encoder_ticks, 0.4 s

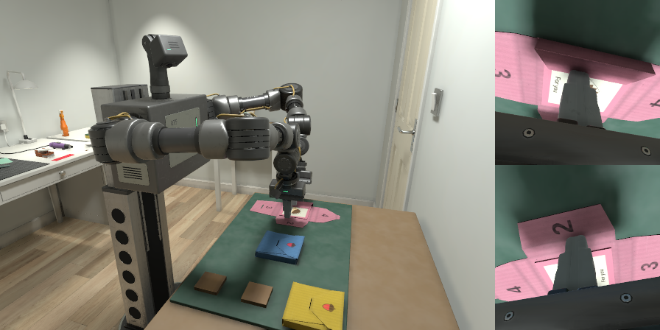R joints 95 2 -101 93 -69 5 91, 486 33 38, 0 17 -99, -100 -1 0, 0. L joints 101 32 -114 112 -52 5 80, 486 141 32, 0 -31 -95, 100 0 0, 0. Torso joints 645. Base. Camera 673 -869 521, -33 89 -32, 94 34 -1
3134,2072,896,3102,1264,2103,3084,0,3200,2408,746,3321,1460,2110,2958,0,645,0,0,2048

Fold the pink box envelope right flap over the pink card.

3191,2051,795,3111,1257,2154,3103,0,3202,2404,732,3316,1471,2109,2957,0,643,0,0,2048
